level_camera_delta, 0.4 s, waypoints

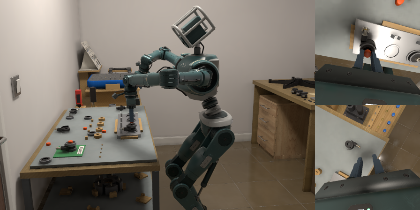R -137 411 2187, -30 91 29, 70 0 72, 30. L -145 483 1654, 1 100 0, -10 0 100, 21. Base. Camera 585, 0 24 97, 100 2 0

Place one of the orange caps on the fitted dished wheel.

R500500500 L498505499500500500479 B499500500
